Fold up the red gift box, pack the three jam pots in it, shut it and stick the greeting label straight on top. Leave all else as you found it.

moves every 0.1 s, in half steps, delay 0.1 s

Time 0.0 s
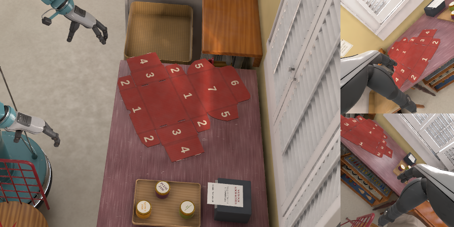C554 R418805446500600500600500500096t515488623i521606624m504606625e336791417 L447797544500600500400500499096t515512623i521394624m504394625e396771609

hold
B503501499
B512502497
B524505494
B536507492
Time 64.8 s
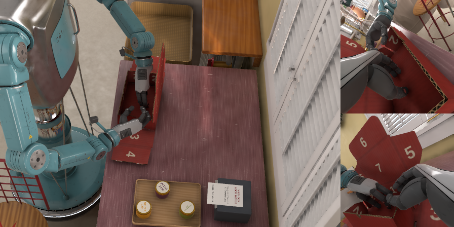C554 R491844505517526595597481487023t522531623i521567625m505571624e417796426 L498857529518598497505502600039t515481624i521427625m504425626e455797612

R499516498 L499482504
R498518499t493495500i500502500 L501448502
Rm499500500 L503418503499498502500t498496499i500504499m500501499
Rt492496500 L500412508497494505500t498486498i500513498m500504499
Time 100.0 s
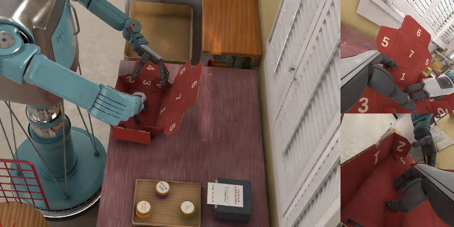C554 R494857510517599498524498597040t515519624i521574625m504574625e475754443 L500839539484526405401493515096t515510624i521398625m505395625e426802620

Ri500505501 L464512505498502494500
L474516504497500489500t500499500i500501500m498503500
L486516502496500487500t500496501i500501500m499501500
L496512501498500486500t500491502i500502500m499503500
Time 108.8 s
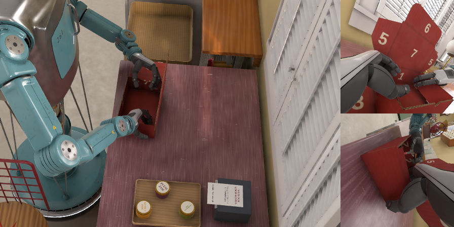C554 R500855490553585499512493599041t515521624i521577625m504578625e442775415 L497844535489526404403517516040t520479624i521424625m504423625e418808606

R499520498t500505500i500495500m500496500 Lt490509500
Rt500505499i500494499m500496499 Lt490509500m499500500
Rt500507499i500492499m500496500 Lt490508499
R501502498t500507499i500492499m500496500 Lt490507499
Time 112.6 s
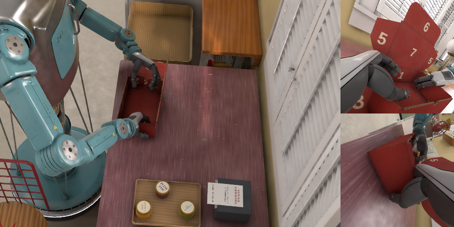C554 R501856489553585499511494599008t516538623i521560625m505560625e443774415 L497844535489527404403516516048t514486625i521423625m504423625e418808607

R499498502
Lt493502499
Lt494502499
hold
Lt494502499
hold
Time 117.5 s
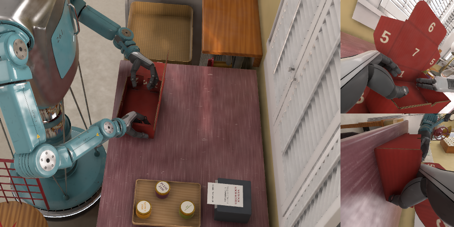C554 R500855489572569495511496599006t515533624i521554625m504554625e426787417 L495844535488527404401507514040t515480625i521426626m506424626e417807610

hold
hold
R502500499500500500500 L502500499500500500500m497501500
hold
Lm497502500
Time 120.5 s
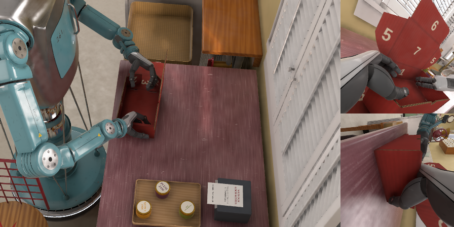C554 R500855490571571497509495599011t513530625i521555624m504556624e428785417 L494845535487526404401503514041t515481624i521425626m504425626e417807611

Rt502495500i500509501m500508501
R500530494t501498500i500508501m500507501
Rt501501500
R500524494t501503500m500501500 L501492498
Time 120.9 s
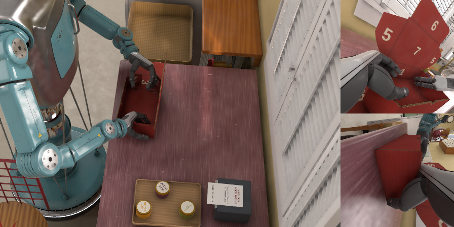C554 R500855490571571497509495599023t514527624i521564625m504564625e428785417 L494845535487526404401503514041t515481624i521425626m504425626e417807611

R501514496 L501476498
R501504498 L502464499t499500501
R504494499t500501500 L503458503498502501500t501500501
R502490501t500505500i500495500m500496500 L505464517502504506500t502505500i500494500m500495500
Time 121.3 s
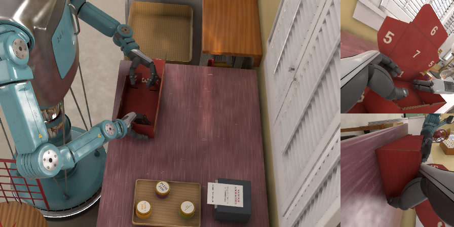C554 R500855489572570497508496600021t515529624i521564625m504564625e427785416 L495838535487525404401503515041t513482625i521425626m504425626e417805615

R502492501t500505500 L509474537505506511500t502511500i500489500m500489500
Rt500503500i500497500m500496501 L512484553507508517500t501516500i500484500m500484500
R502500501501498496500t500500499i500500499m500496500 L513490563506510521500t500515500i500486500m500486500
R502500506m500495500 L514494569509512522500
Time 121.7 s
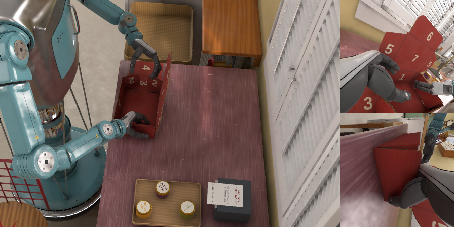C554 R500854489574567499507495600016t515530625i521562626m504560626e425786416 L496834546478528406402492520071t515496625i521410626m504410626e423799628

R503500516t500502500i500498500m500499500 L515496571509512522500e543458554
R503500524t500510498i500495499m500499499 L515494571509512522500
R504500526t501516496i499491498m501498498 L516494573509512524500
R504500526t501519494i499490496m501495497 L516500568509514522500
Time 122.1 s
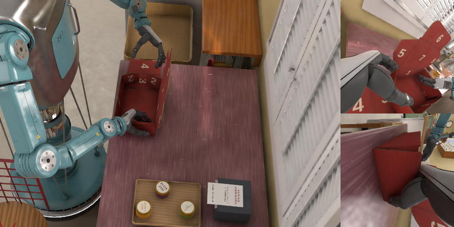C554 R501853493575566499506495600010t515534624i521559625m504559625e426788419 L499833561466529411407474527079t515501625i521406626m504406626e431790638

R503500524t502514495 L517510564506514521500
R501500518t501504499i500498500m500498500 L521526554504516520500
R500500508t500497501i500502501m499501501 L528544544501516518500
Rt500496501i500503501m499502501 L523540527498514513500
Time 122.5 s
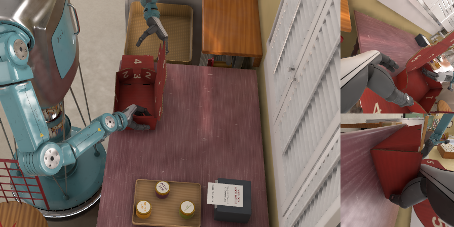C554 R501853497575566499506495600007t515536624i521557625m504559625e428789421 L503838573452526416416460536079t515501625i521406626m504406626e441789636

Rt500496500i500504500m500502500 L511522509
Rt500497500i500503500m500503500 L501506502
Rt500497500i500503500m500503500
Rt500491500i500509500m500510500
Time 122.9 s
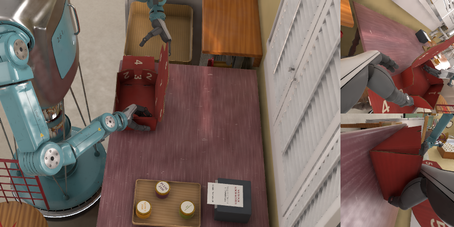C554 R501853497575566499506495600018t515530624i521562625m504562625e428789421 L504840574448523418418458539079t515501625i521406626m504406626e445790633

Rt500490500i500511500
Ri500511500
Rt500498500i500507500
hold
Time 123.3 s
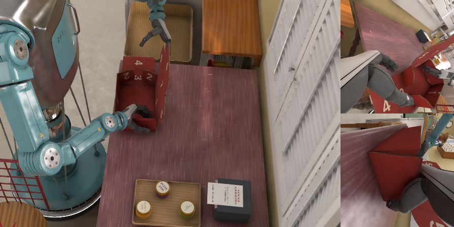C554 R501853497575566499506495600037t515521624i521575625m504571625e428789421 L504840574449524418418458539079t515501625i521406626m504406626e445790633

R500502500
Rt501503500i500501500m500499500
R500500500500498506500t501507499i500497500m500498499 L496502495501498496500t500506500i500493500m500493500
R499500498499494519500t501508499i500495500m500497499 L492504486498494488500t500512498i500488498m500487499
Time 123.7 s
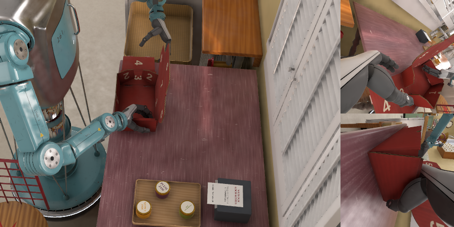C554 R501853497574567499506495600034t515524624i521576625m504571625e429788420 L504840574449524417417459539083t515502625i521404626m504405626e444790633

R499500496500492527500 L487508479497490484500t501516495i500484495m500483496
R496502493500490529500t500505499i500496500m500498500 L484512475495488483500t500517493i500484492m500483493
R494502493502490529500t500503500 L484514475493488483500t502517490i500482489m500484490
R496502495502490529500t500503499i500497499m500498500 L485514477493490483500t499517488i500483487m500482487
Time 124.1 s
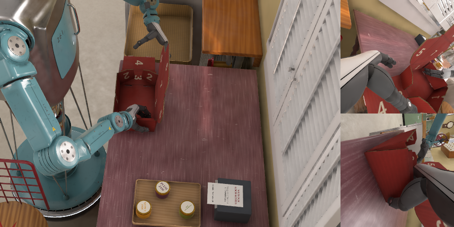C554 R500854496559580504500495600026t515530623i521572625m504568625e443776417 L501842569459527413410470533096t515522618i521384618m504384619e436793633

R497502497500492529500t500504499i500497499 L485514477495490483500t497513489i500486489m500486489
R497504497500494529500t501505499i500497499m500498499 L482514476495490483500t499508493
R495510497500496527500t501506499i500495499m500496499 L482512476493490483500t501504496
R495514497501498523500t501506499m500496499 L482514476493488483500
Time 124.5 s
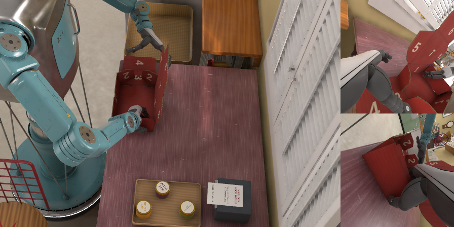C554 R498855496542590507497494600021t515532623i521569624m504567624e457764421 L498845564469528409405483527096t515536608i521371607m504370608e428797629

R496514499499498517500i500496500m500496500 L485514477493488483500
R496514499499500511500t501506499i500496500m500496500 L485514477493490483500t500500499
R496516499499500504500t501507498i500495499m501495499 L486514473495490485500
R498516499t501509498i500495499 L486512469497492489500
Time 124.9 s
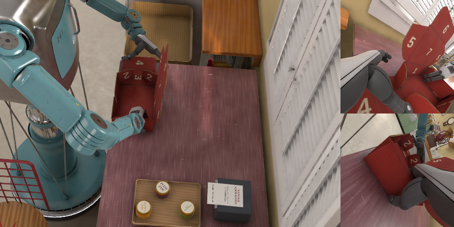C554 R498857496535594508497493600017t515533623i521567624m504565625e462761425 L496848559480527406402496520096t515536606i521370607m504370608e421802622

R498516499 L490508466498494492500
Rt502510497i500494499m500494498 L494506460
Rt502511497 L496506457e498508486
L496506457500498500500e500506485
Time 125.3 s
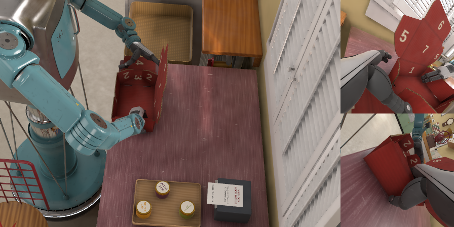C554 R498857496535593508497493600017t515533623i520566624m504564624e462761425 L494849552483526405402500517096t515536606i521370607m504370608e419804618

L495504468
L490502482
L490502495
L491500498
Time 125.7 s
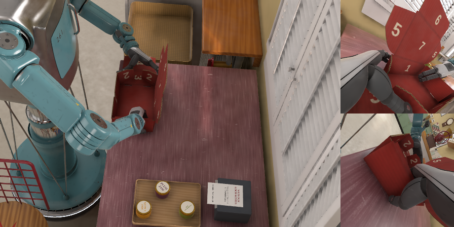C554 R498857496534594508497492600017t515533623i520566624m504564624e462761425 L492850546484527405401500516096t515536606i521370607m504370608e417805616

L494500500
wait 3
L500500500
hold
L498500499i501502501
L495500497500498500500
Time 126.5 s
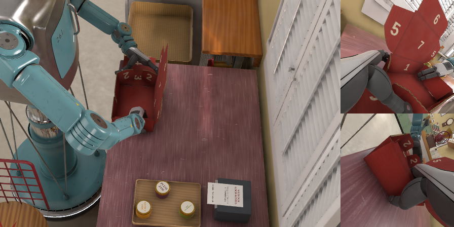C554 R498857496534594508497492600017t515533623i520566624m504564624e462761425 L491850546484527405401500516096t515536606i521369606m504370608e416804616

L493500498
L493500498500498500500
L495500497500496500500
L498500494500494500500i500502501
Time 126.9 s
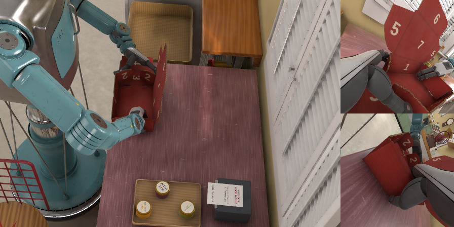C554 R498857496534594508497492600016t515534623i520565624m504564624e462761425 L490850546486527405401500515096t515536606i521370607m504370608e414804616

L500500494500492500500
L500500494500492500500i500501501
L500500494500492500500
L500502492500492500500
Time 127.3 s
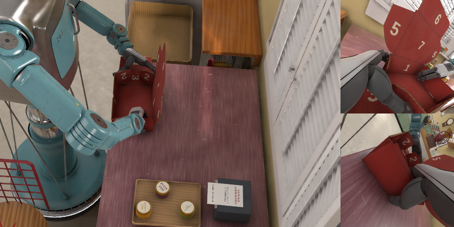C554 R498857496534594508496492600016t514534623i520565624m504564624e462761425 L490850545491527404400500509096t515536606i521371607m504370608e411805614

hold
hold
L501500498t500499501
hold
Rt504511497i501497500
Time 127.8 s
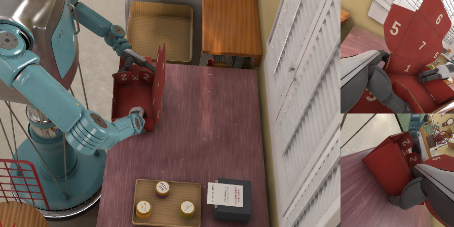C554 R498857496534594508496493600016t514533623i520565624m504563624e462761425 L489850544493527404400500507096t515537605i521371607m504370608e410805613

R498514499 L500502500i500500501
R498510499 L501508502500502500500t500499501
R498506499 L501514502500504500500t500499502
R498502499t503512496i500496499m500493498 L501516502t500499501i499500500
R498500499 L498514501500500500500
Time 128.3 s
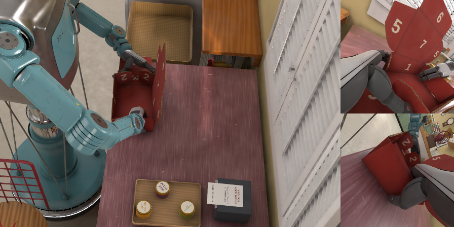C554 R498857496534594508497493600016t515534623i521565625m504564625e462760425 L489853545492526404400500509096t515536607i521370608m504370608e411805612

L497516497500496500500t500500499
R501500502499502498500 L503512497
R505498503499504496500 L512508498500502500500i501500500
R507498504501506496500 L520502502500506500500
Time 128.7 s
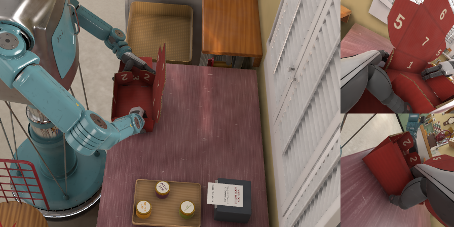C554 R498857495535593507497494600014t515535623i521564624m504563625e462760424 L490855544493526404400500507096t515537606i521370607m504370608e411806610

R507500504501508496500 L522500504500508500500t500500501
R507500504501508496500 L521500502500508500500
R507498504500508494500 L523500499500508500500
R504498505501504483500 L519500501
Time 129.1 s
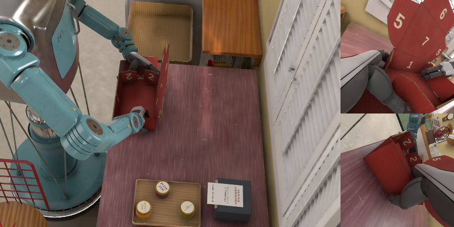C554 R500857496539592505503494600013t515535623i521564624m504563625e458765423 L494855545487526404401500514096t515537606i521370607m504370608e419806611

R495498506500502465500
R492498502498500451500
R492498500496500445500 Lt500499501
R495502497497502455500 L501500496500500500500
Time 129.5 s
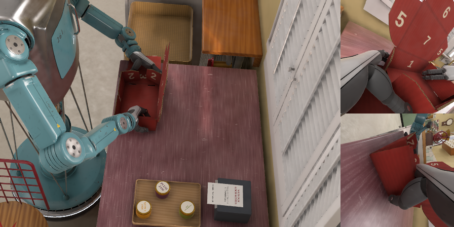C554 R500855497564576503502494600014t517534623i521563624m504561624e438782419 L495855545486526405401500515096t515537606i522370607m504370608e421806611

R494508495497502470500
R494518495497500482500t499513496i500498500 L501502498t499499500
R495522497498498488500t498513496
R495524497i500495499m500497499
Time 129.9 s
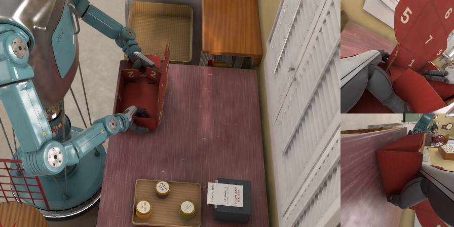C554 R500855496572570501503496600013t519534623i521563624m504560624e431787420 L495855545485526405401499515096t515536606i522370607m504370608e421806611

hold
hold
hold
R498512501502496493500t500506499i500498500m500499500 L506498507504504493500i500503502
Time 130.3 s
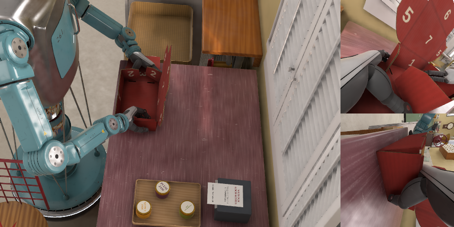C554 R500855496571571501503496600011t517535623i521562624m504560624e432786419 L495855545486526405401499515096t515536606i522370607m504370608e421806611

R498504501502496499500t501500500i500501500m500501500 L512498513509506487500t500496503i499505503m500502501
R499500502504498505500t501499500i500501500m500501500 L515498516509508487500t500495504i499505503
R501496502503498510500t501498500i500502500m500502500 L513496515508508485500i500504502
R503496503503498518500t501498500i500502500m500502500 L512496511509504483500t500496503i500503502m500501501
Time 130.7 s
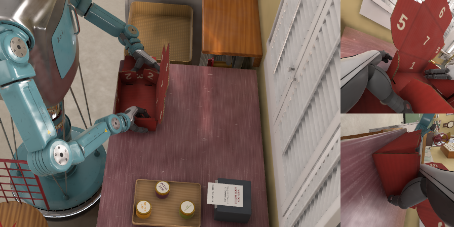C554 R500855496565576502503495600016t517532624i521564624m504562624e437783418 L498855548484534407402508520096t515532609i521375610m504372609e424806612

R505500503503498524500i500502500 L512498507511502482500t500502500i500500501m500500502
R506502500504500526500t500500499m500501500 L513498502511500482500t500497504i500502503m500506506
R505502496502500527500i500501500 L513496500509500483500t500498502i500503503m500504504
R503502497501500516500m500500499 L506500500506500484500t500497503i500505504m500506504
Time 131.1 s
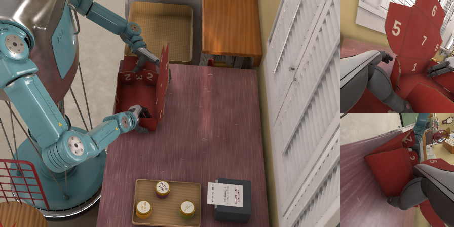C554 R500856497550586504503494600020t517530623i521566624m504564625e449773419 L501854549488543410404519522096t515530613i521377613m504376614e424806612

R501502498500500506500 L504504499502500487500t500498501m500504503
L501508498501500489500t500498501
R500500500 L499508498499500490500t500498501
hold
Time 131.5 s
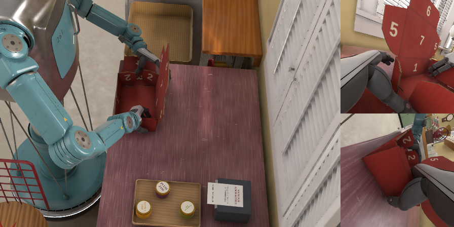C554 R500856496548588504504494600020t517530623i521566624m504565624e451771420 L502855549492544411406527522096t518529613i521381616m504380616e424807609

Ri500499500 Lt497497502i500501500
Rt501501500m500499500 Lt496496502i500505502m500503501
Lt496490505i500508504m500505502
Rt501502500m500498500 Lt496489505i500507503
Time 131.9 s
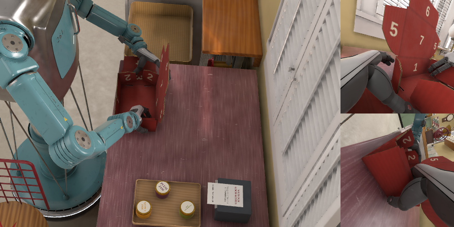C554 R500856496548588504503494600020t518530623i521566625m504565624e451771420 L501855549491544411406527523096t520527615i521385618m504382617e424807609

Lt495499501i500496499m500499500
L498506499501498496500t496502499
L496506501503498495500t495501500i500497499m500500501
L492506502503500495500t494499501i500502501m500501501
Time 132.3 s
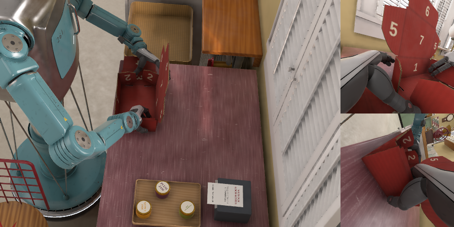C554 R500856496548588504503494600019t518531624i521566625m504564624e451771420 L501856549492545411407528522096t522523616i521382617m504382618e424807609

L490504501500500494500t494491504i500508504m500505502
Rm501499500 L488504502500500492500t494479506i500516505m500509502
L488504502500502492500t494478506i500516505m500509502
L490502501500502492500t494471505i500518504m500510502
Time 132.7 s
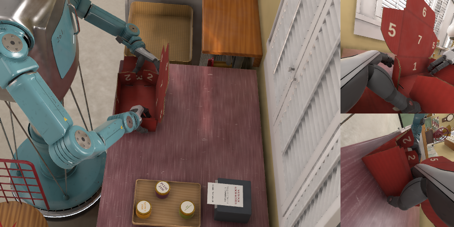C554 R500856496548588504503494600019t518530624i521566625m504564624e451771420 L500856550493546411408531523096t523511621i521394622m504389620e422807609

R501502498500496500500t500502500 Lt495476503i500515503m500507502
R500502494500488500500 L494502502499500496500t495483502i500515504m500509504
R500500494500488500500t500502499m499498499 L496502501t497497502i500507504m500506504
R501500496 Lt498497500i500512501m500516503
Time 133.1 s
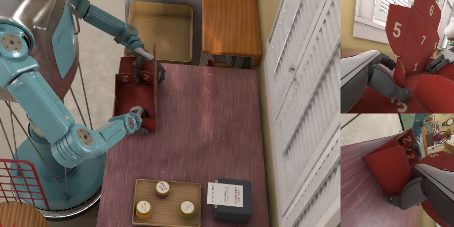C554 R500856496548588507497494600018t518532623i521565625m504564624e453768420 L499856550494545411409534523066t518485626i521408626m504400624e421807609

Rt499500500i500499500 Lt498502499i500509499m500512500
Rt499499500 Lt497505499i500506499m500507500
Rt497495501i500498501m501502501 Lt497506499i500501499
Ri500498501 Lt497507500m500498501
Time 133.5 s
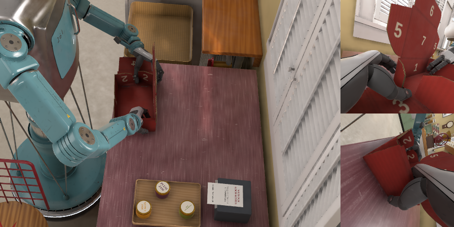C554 R500856495547588507497494600019t517531623i521565625m504564624e454768420 L499856550494545411409534523062t518488625i521410626m504411625e421807609

Ri500497500 Lt497503499i500504500m500503500
Rt500506499i500497499m500499500 Lt496503499
Rt502521494i499488496m500494498 Lt496503499
Rt503532487i499481492m500489496 Lt497504500
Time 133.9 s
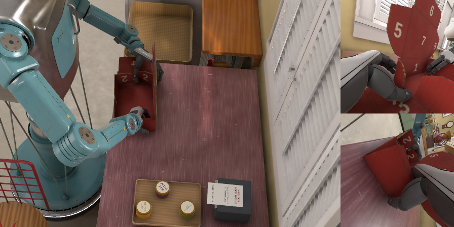C554 R500856495547588507497494600014t516534623i521562625m504563624e454768420 L499856550494545411409534523062t518490624i521411625m504413625e421807609

Rt503529486i499480491m500490496
R499500504500498500500t503525488i499482492m500492497
hold
Rt504525488
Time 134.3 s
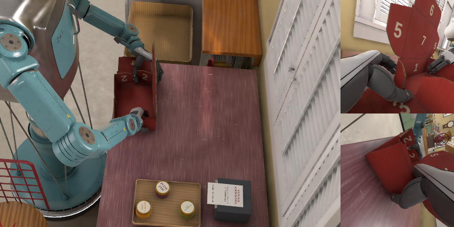C554 R500856495547588507497494600004t515540621i518557623m504559623e454768420 L499855550494545411409534523063t519491625i521412626m504414625e421807609

Rm501492497 Lt496503500i501501500
R501498502
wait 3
L499498504t498502500i500501500
L501492510t500501500i499500500e499496517
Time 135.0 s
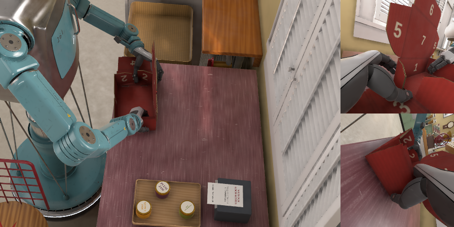C554 R500856495547588507496494600004t514539622i517557623m505559623e454768420 L499855551494545411409534523063t519491625i521412625m504414625e421807609

L502488514500500500500i500499500m500499500
L502488514499500502500t501501500i500498500m500498500
R499500498 L501488510499500511500t500502500i501497500m500497500
L498488507500502521500t500504500i500496500m500496500
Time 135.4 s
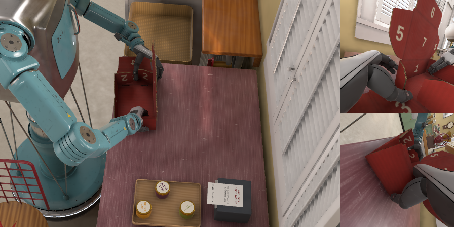C554 R500856496547588507496494600004t514539622i517557623m505559623e454768420 L499853553493545411408532523065t519492625i521411625m504412625e421806613

L497490503498502528500t498510500i500492500m500491500
L497490503497502532500t498515500i500489500m500487500
L496490501497502532500t498517497i500485497m500484499
L496490501497502532500t498517494i500484494m500483496
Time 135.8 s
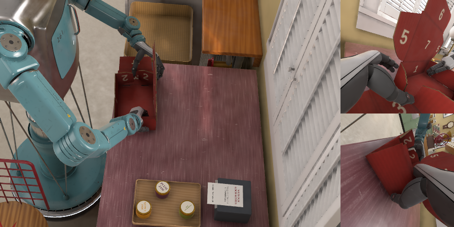C554 R500856495547588507497494600004t514540622i517557623m505559623e454768420 L498851554483542411404513524090t517505625i521400626m504401625e423803620

L496490499498502530500t499516492i500484491m500484493
L496492499497502526500t500517491i500483488m500486491
Ri503482492m500492496 L493496498497500518500t505517488i500485488m500483487
L492498494495496510500t504514489i500488490m500486489
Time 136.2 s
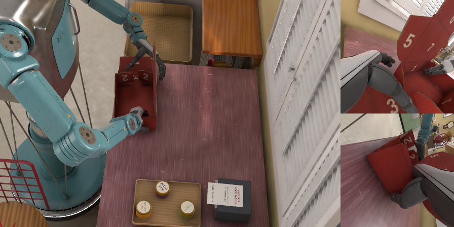C554 R500856495547588507497494600004t514540622i517557623m505559623e454768420 L497849554474536410404493525096t516526616i521380615m504382617e425800624

L489500491495494504500
L486502489496494499500
L486504489496494495500
Ri500483492m500491495 L488504489496494495500t495500499i500499500
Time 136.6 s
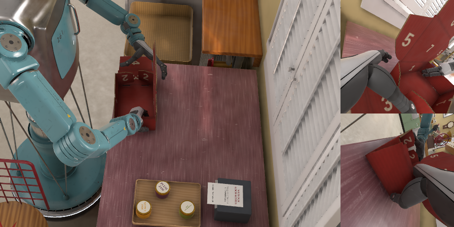C554 R500856495547588507497494600004t515540622i520557624m504559623e454768420 L494849552477532408403492522096t519537607i521371607m504370608e421802623

L488504489494494495500t496500499
L488504487494492495500
L486504489494492495500
L486502489494494495500
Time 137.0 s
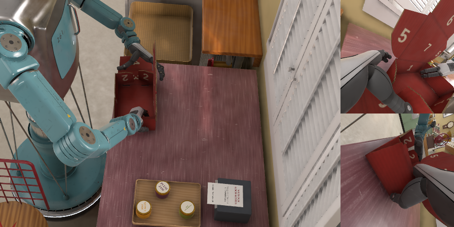C554 R500856495547588507497494600003t515540622i520557624m504559623e454768420 L492850549483530406402497517096t516536606i521370607m504370608e416803619

L488504489495494497500
L490504488495494497500
L491502492
hold
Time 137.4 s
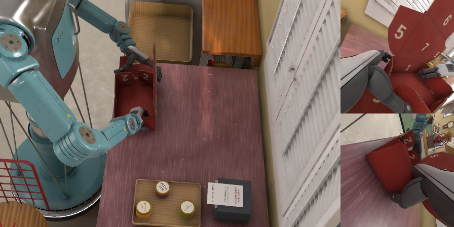C554 R500856495547588507497494600003t515540622i520557624m504559623e454768420 L490850547487526404401499513096t516536606i521370607m504370608e413805615

hold
hold
L499498496500498500500
L496498495499494498500
L494498493499494498500
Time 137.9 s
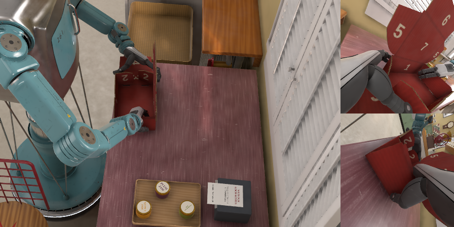C554 R500856495547588507497494600003t515540622i520557624m504559623e454768420 L489850546489526404401500512096t516536606i521370607m504370608e411805615

L493498492500494500500
L496498493500494500500
L496500493500492500500
L496502495500492500500
